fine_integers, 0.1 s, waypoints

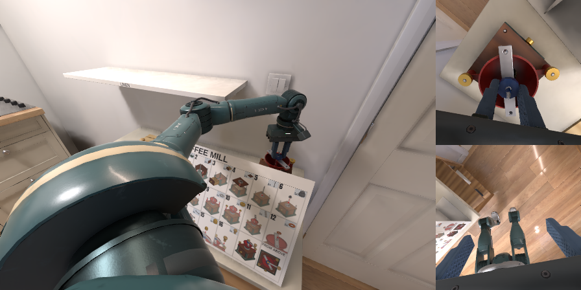R 391 -143 418, 0 0 -100, 0 -100 0, 110. L 534 352 184, 0 -1 -100, -86 50 -1, 29. Base. Head 57 34. Camera 77 74 557, 45 69 -56, 84 -54 0
39074,-14296,41822,31416,-3,5,11000,53382,35236,18370,15633,-27221,129,2871,0,0,0,9984,5990

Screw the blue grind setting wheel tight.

39130,-14282,41773,31415,-4,-3,11000,53396,35251,18162,1622,-31363,106,0,19,-42,0,9945,5986
